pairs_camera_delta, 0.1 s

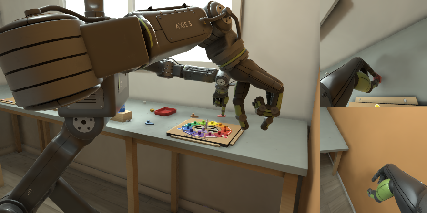R 197 36 496, 1 97 23, 100 -1 -2, 13, tips 15 27 124, 15 67 125, 7 44 74, -10 40 66, -22 39 60. L 329 30 1251, 0 97 23, -19 22 -96, 0, tips 15 -36 124, 16 -58 126, 6 -44 68, -10 -40 60, -21 -39 54. Base. Camera 372, 0 -97 -23

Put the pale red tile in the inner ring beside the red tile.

R: position x=+0 y=+0 z=+0 grip=-1 thumb thumb_x=+0 thumb_y=+0 thumb_z=+0 index index_x=+0 index_y=+0 index_z=+0 middle middle_x=+0 middle_y=+0 middle_z=+0 ring ring_x=+0 ring_y=+0 ring_z=+0 little little_x=+0 little_y=+0 little_z=+0 | L: position x=+19 y=-5 z=-44 rotation rx=-0.2 ry=+19.1 rz=+4.2 grip=-1 thumb thumb_x=+1 thumb_y=-8 thumb_z=-2 index index_x=+1 index_y=+7 index_z=-3 middle middle_x=+0 middle_y=+0 middle_z=-2 ring ring_x=+0 ring_y=+0 ring_z=-2 little little_x=+0 little_y=-1 little_z=-2 | base forward=+0 left=+0 turn_left=+0.0
